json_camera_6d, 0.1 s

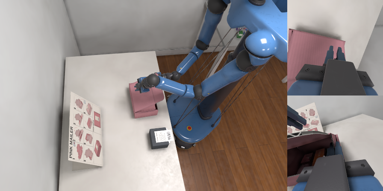R 14 -104 1559, -98 18 2, -13 -81 57, 6. L -44 -50 1429, -44 17 88, -20 -98 9, 14. Base. Camera 2180, 5 -50 -87
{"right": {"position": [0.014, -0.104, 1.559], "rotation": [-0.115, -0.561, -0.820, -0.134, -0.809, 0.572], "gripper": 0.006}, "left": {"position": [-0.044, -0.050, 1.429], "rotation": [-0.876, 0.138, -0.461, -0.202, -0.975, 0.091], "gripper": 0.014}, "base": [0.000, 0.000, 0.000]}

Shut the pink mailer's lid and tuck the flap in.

{"right": {"position": [0.014, -0.104, 1.559], "rotation": [-0.115, -0.564, -0.818, -0.133, -0.807, 0.575], "gripper": 0.000}, "left": {"position": [-0.055, -0.050, 1.464], "rotation": [-0.958, 0.135, -0.254, -0.149, -0.988, 0.035], "gripper": 0.014}, "base": [0.000, 0.000, 0.000]}
